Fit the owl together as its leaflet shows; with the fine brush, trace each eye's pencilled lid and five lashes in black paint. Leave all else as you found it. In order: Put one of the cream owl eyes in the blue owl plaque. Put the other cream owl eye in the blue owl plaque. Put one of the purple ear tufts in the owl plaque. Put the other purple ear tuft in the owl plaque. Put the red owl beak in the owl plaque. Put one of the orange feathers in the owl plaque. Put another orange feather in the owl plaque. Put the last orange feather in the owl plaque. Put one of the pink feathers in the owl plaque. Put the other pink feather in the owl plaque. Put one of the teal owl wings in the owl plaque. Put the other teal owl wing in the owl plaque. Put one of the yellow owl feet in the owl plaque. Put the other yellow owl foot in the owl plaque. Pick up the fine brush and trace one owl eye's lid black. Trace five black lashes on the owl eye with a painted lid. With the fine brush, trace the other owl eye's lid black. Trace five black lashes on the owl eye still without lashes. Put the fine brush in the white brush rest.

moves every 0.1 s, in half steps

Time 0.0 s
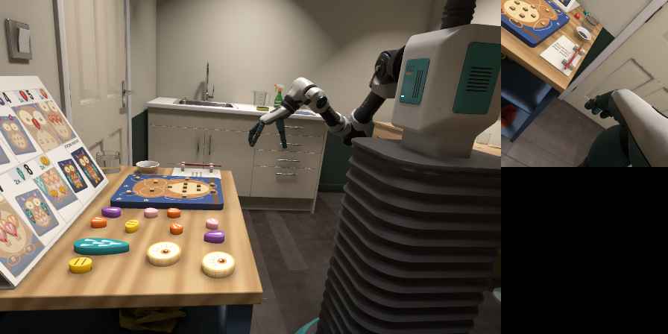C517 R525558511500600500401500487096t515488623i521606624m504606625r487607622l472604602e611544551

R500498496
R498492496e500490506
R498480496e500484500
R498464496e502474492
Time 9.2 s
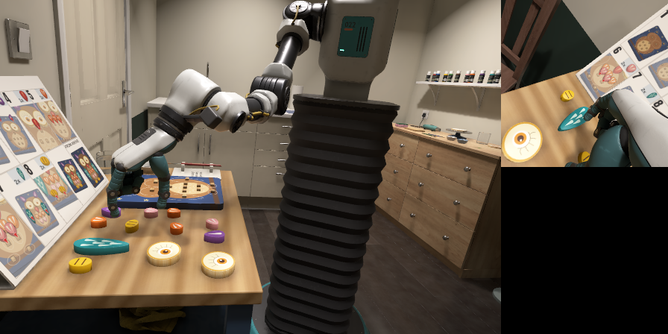C517 R459562373500600500418500442042t515507624i515586626m506544574r490540566l478539559e518513457

B492482548
B494487533
B497494516
hold
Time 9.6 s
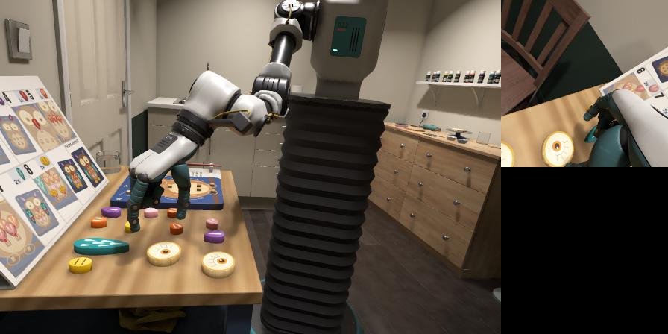C517 R471562363500600500426500432042t515507624i515586626m506544574r490540566l478539559e519513455

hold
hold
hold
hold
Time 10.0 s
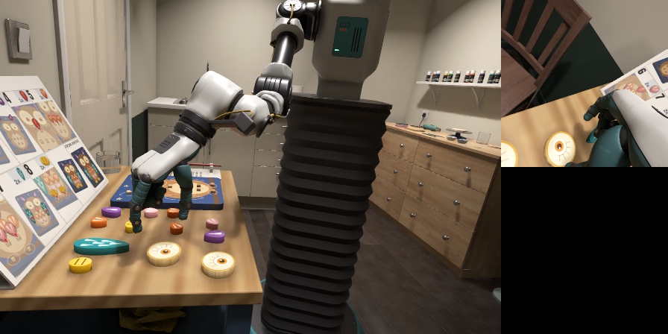C517 R472562363499600500426500432042t515507624i515586626m506544574r490540566l478539559e519513455

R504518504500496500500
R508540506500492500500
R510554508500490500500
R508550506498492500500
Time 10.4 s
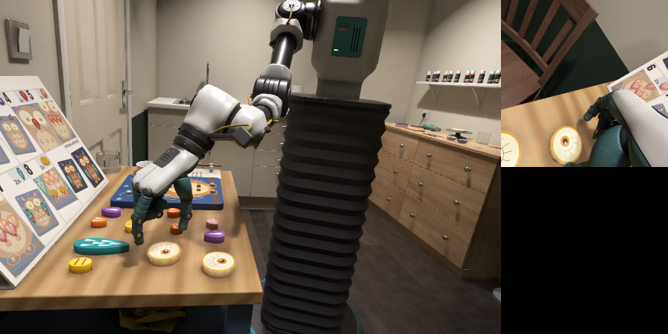C517 R472569364500600500429500429042t515507624i515586626m506544574r490540566l478539559e519514456

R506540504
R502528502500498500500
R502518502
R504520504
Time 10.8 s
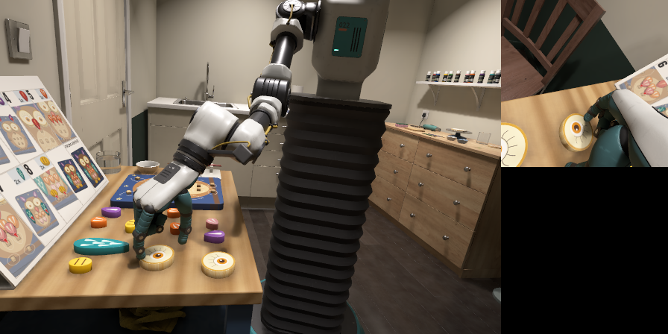C517 R473575364499600499431499428042t515507624i515585626m506544574r490540566l478539559e519514456

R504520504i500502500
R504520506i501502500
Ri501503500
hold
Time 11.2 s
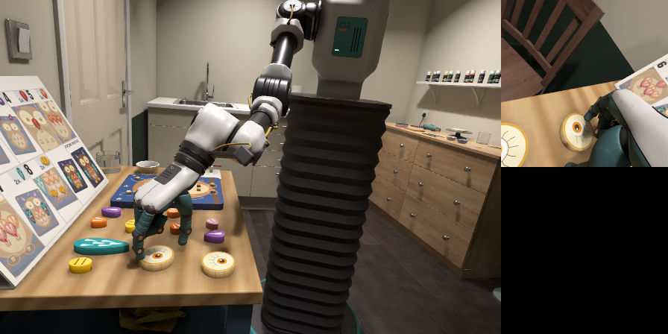C517 R473575364498600498431497428042t515507624i514585625m506544574r490540566l478539559e519514456

R504518506
R504508506i501502501
R504488506
R504474504i501502501
